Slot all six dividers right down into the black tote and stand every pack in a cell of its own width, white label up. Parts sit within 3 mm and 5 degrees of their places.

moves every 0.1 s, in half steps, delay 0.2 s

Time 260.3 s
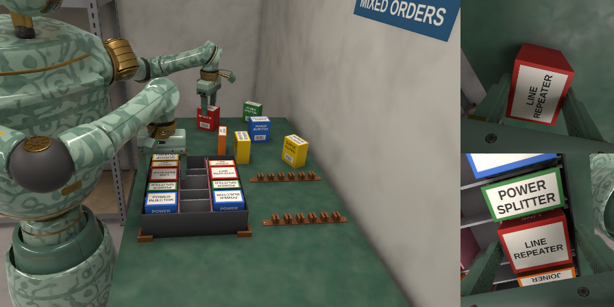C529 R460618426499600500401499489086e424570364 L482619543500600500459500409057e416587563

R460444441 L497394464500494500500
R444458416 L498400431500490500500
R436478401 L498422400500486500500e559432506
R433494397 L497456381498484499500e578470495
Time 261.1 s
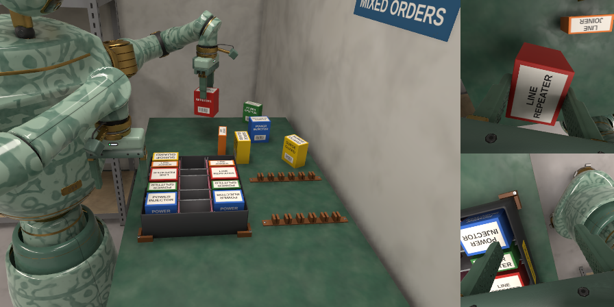C529 R439607394500600500401500489086e405566332 L480594509499600500474500403057e440563564

R481510472 L497498367499482498500
R491508487 L497498367498482499500e620450417
Re492496498 L496498362498482499500e608424401
L494498364498482499500
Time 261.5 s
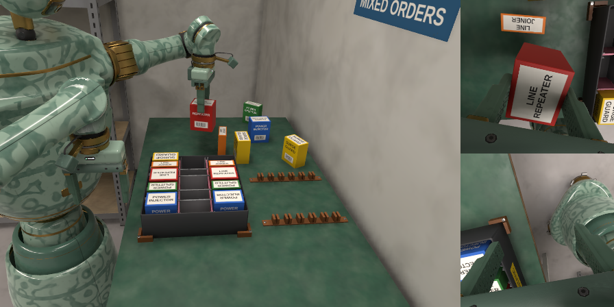C529 R434609387500600500401500489086e398566326 L479595480499600501487501401057e468557549

L498496363499480498500
L499498361499482498500
L497500367499482498500
L497502383498484499500
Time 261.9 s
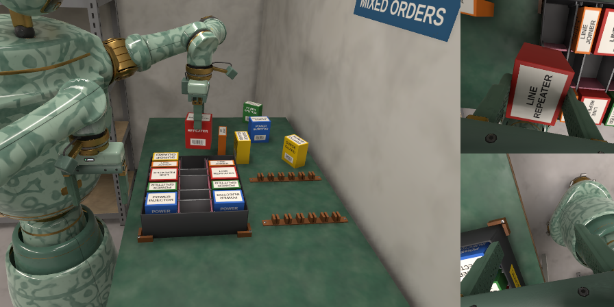C529 R434609387500600500401500489086e397566326 L478595451499600501501501400057e486541523

L498506402496486499500
L500508432497490497500
L500510461499494498500
L502508484
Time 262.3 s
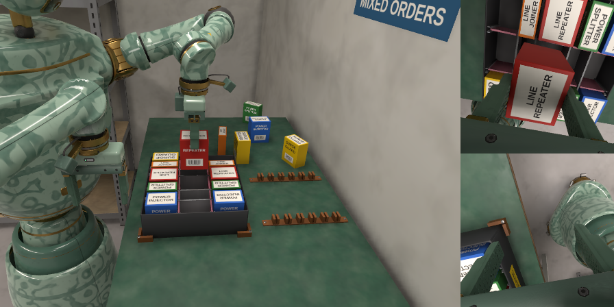C529 R434609387500600500401500489086e397566326 L477597430499600501511501401057e491534501

L501506496
L500504500
hold
hold
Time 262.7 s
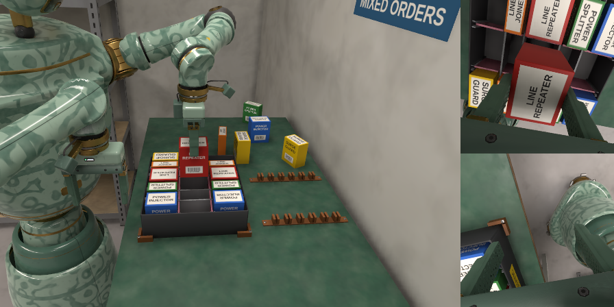C529 R434609387500600500401500489086e397566326 L477598428499600501512501401057e491534499

hold
L501506502499500502500
L501514502
L500520500e502504501
L498522499e501502496
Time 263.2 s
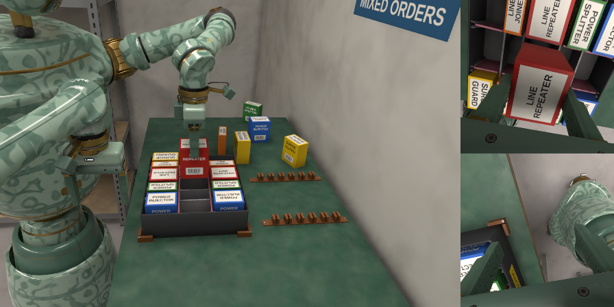C529 R434609387500600500401500489086e397566326 L478600428498600500512501401057e491535499

L498524499e502504499
L498524501
L499524502
L500526500
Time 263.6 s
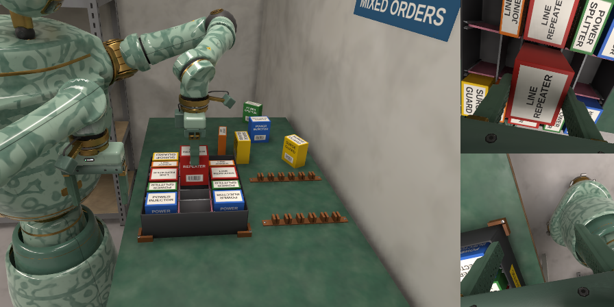C529 R434609387500600500401500489086e398566326 L478605428498600500512501401057e492536498

L500534500
L498542499e504508493
L498546501e504510493
L499544502
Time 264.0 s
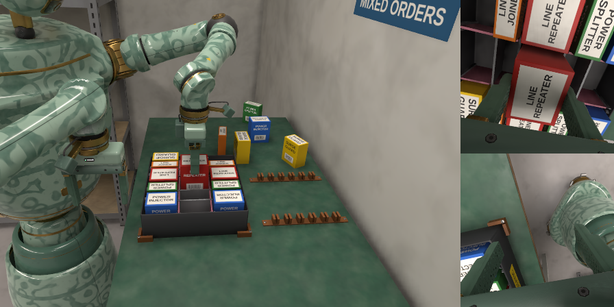C529 R434609387500600500401500489086e398566326 L478613428498600500512501401057e493539497

L499532502
L499518502
L498506499
hold
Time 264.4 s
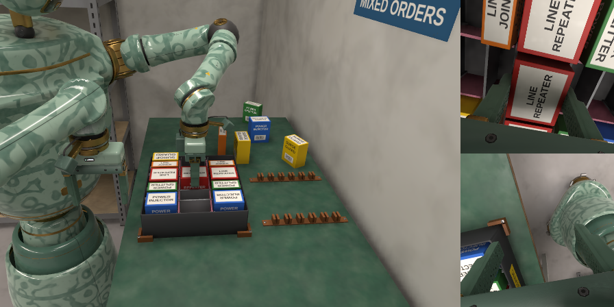C529 R434609387500600500401500489086e397566326 L478621429498600500512500401057e494542495

hold
hold
L500500500500500500517
hold
hold
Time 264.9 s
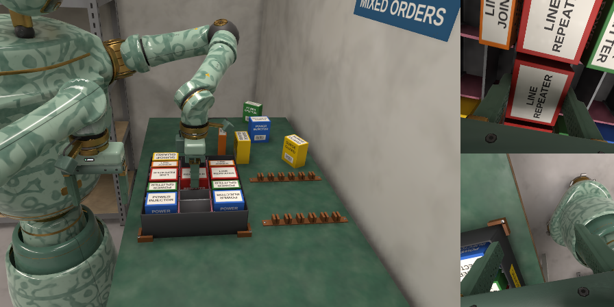C529 R434609387500600500401500489086e397566326 L478621428498600500512500401059e494542495

hold
L498490501
L498472501
L510454509500498500500
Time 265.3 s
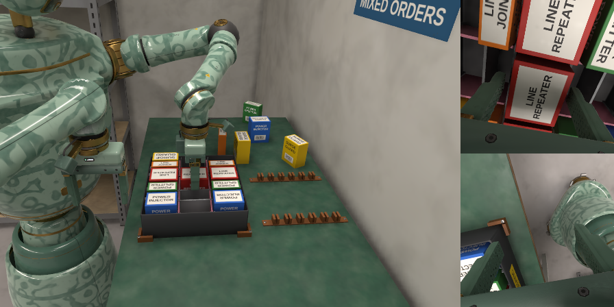C529 R434609387500600500401500489086e397566326 L478620428498600500512500401074e494541495

L528440520500496500500e489480539
L553450540500492500504e488492557
L577474559500488500500e489510572
L593492569500484500500e487518571
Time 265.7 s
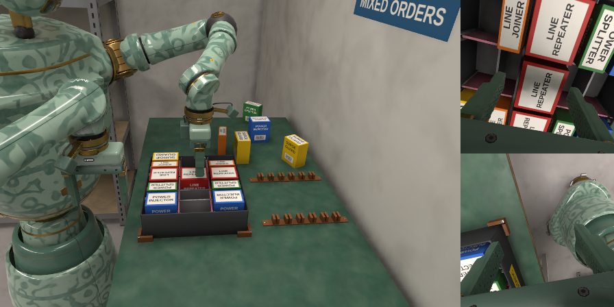C529 R434609387500600500401500489086e398566326 L484610433498600500515500401078e491537503

L596502574500484500500e486524565
L598502573502486499505e487524555
L598500573502486499500e488520544
L598500575501484498500e488516536
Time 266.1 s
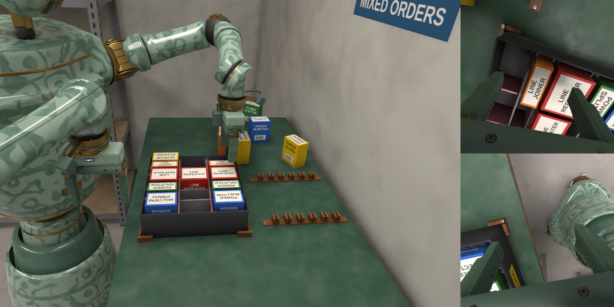C529 R434609387500600500401500489086e398566326 L504609447498600499525500403083e489542517

L598500575501484498500e489504524
L598500575502484499505
L598500573502484499500
L596502572501486498500
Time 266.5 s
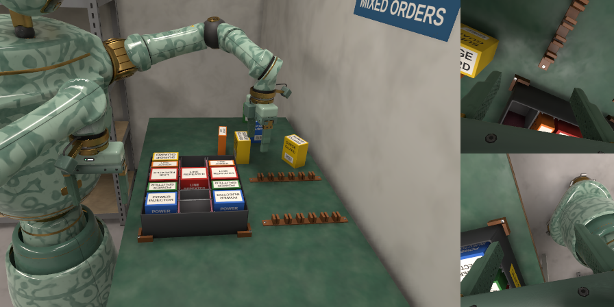C529 R434609387500600500401500489086e397566326 L526609463498600499536500407088e487544523

L598502573501486498500
L592504567501486498503e513514475
L576506556501488496500e518520474
L555508542503490497500e513512475
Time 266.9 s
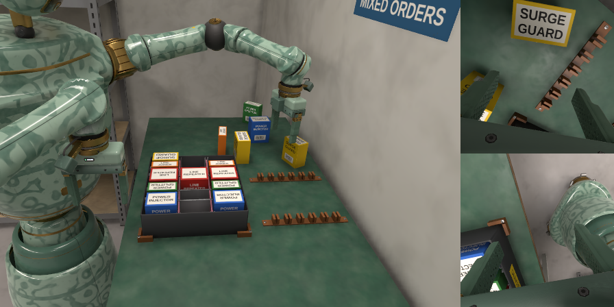C529 R434609387500600500401500489086e397566326 L546610478498600499546500411091e488546520

L534510526e510510480
L520508512501498498500e506506487
hold
hold
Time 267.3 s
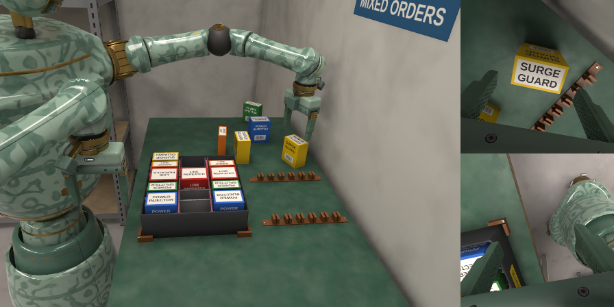C529 R434609387500600500401500489086e398566326 L555612484499600500550500413091e491548516

hold
hold
L499508502
L500520500
L500532500e502502494
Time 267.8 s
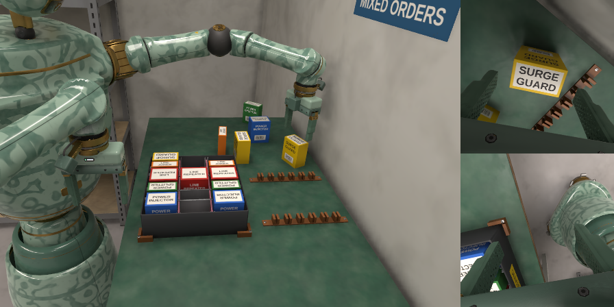C529 R434609387500600500401500489086e398566326 L555612484500600500550500413091e491549516

L500536500
L498528499
L498518499
L500508500
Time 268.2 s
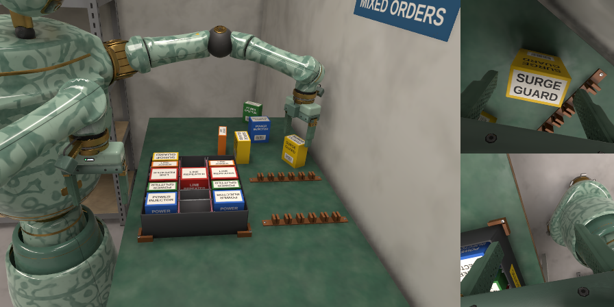C529 R434609387500600500401500489086e398566326 L556619484500600500550500414091e491550514

hold
hold
hold
L498498499500500500474
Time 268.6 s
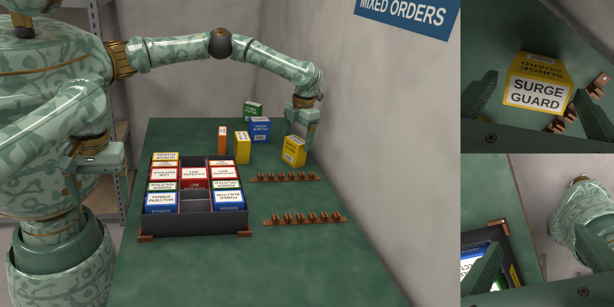C529 R434609387500600500401500489086e398566326 L556621484500600500550500413091e491550514

hold
hold
hold
L499488502
L499470502500500500495
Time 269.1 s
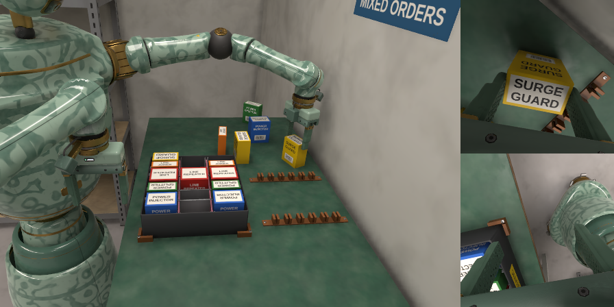C529 R434609387500600500401500489086e398566326 L556621484500600500550500413069e491550514

L493442496500506500500
L480412490500516500500
L458402478500536500500
L434418467500560500500
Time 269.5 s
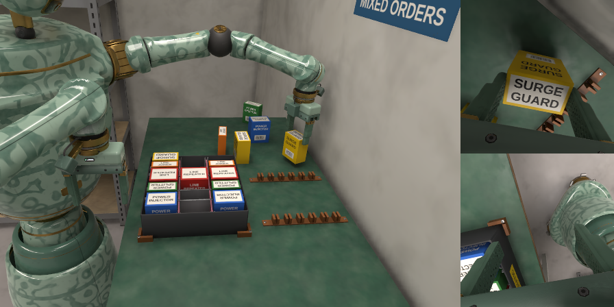C529 R434609387500600500401500489086e398566326 L555612483500600500547500412069e490545516

L418444459500576500500
L409468454501584502500
L406486451501588502500e485508531
L406496451499588502500
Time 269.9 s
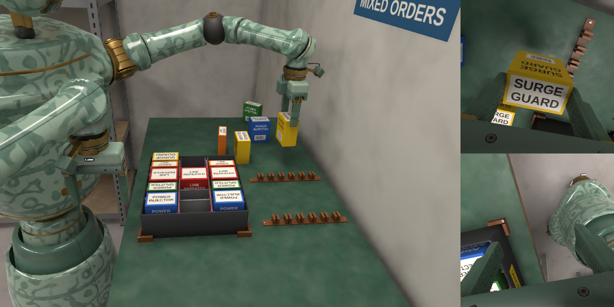C529 R434609387500600500401500489086e398566326 L540597476501600500503500400069e485540524

L406502451499586502500
L406500451499586502500
L406500451501588502500
L406500451501588502500e507504491
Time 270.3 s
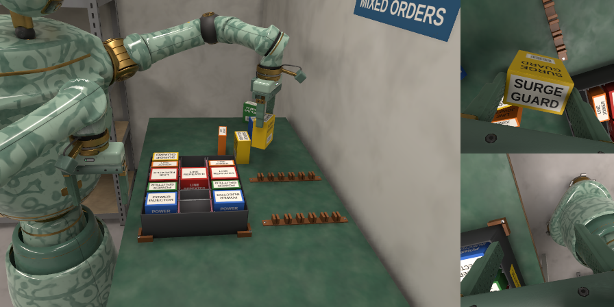C529 R434609387500600500401500489086e398566326 L520596466501600500443500418069e483541528

L413500453499580502500
L424500460499570502500
L442500470499552502500
L462500481499534502500
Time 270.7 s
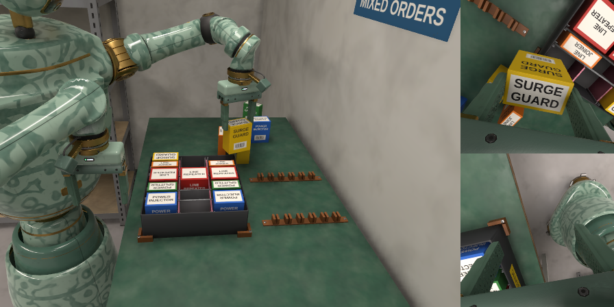C529 R434609387500600500401500489086e398566326 L501596456500600500406500466069e484541526

L480500490499520502500
L491504495
L496504499
hold
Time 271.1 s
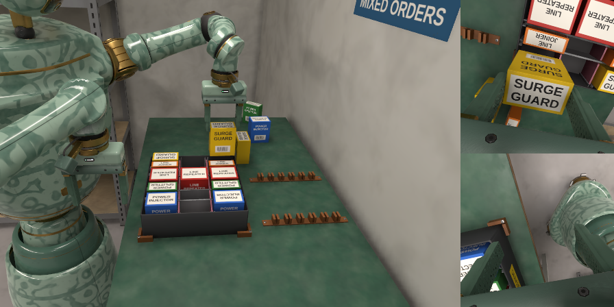C529 R434609387500600500401500489086e398566326 L494596452499600500401499488069e485540524

hold
L499506502
L500516500
L498522499
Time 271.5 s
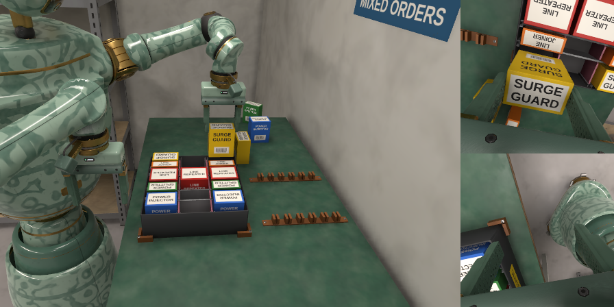C529 R434609387500600500401500489086e398566326 L494597452499600500401499488069e485541524

L498524499
L498524501
L499524502
L500524500
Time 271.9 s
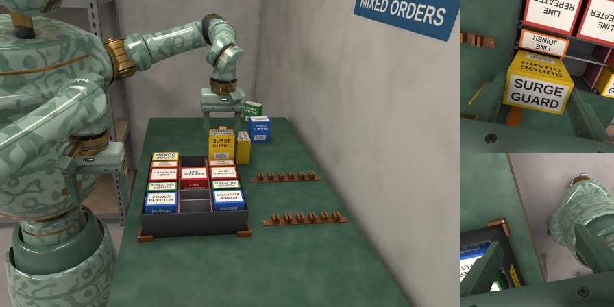C529 R434609387500600500401500489086e398566326 L494603452499600500401499488069e486543524

L498526499
L498534501
L499542502e501502496
L500546500e504500495
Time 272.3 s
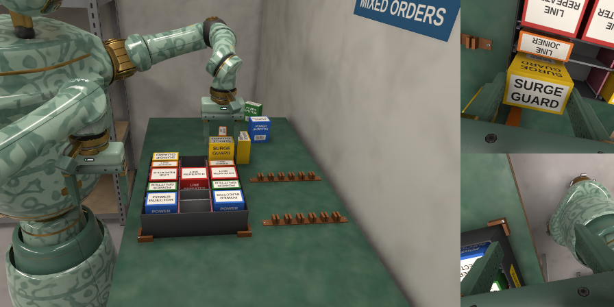C529 R434609387500600500401500489086e398566326 L494609452499600500401499488069e486545524

L500544500e504502493
L498534499e502496492
L498520499
hold
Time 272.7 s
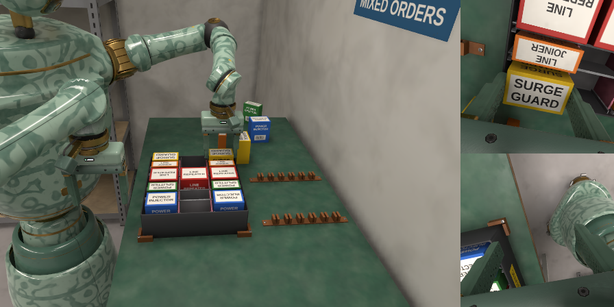C529 R434609387500600500401500489086e398566326 L494618452499600500401499488069e487545522

L499500502
hold
hold
L500500500500500500517
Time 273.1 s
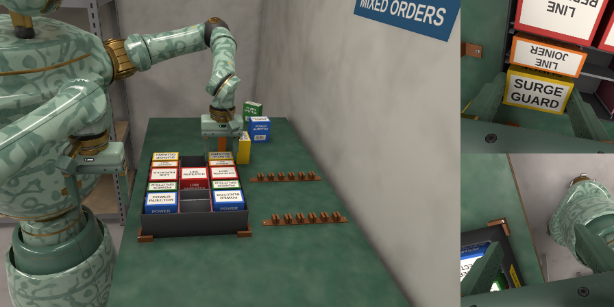C529 R434609387500600500401500489086e398566326 L494619452499600500401499488069e487544522

hold
hold
hold
L498496499
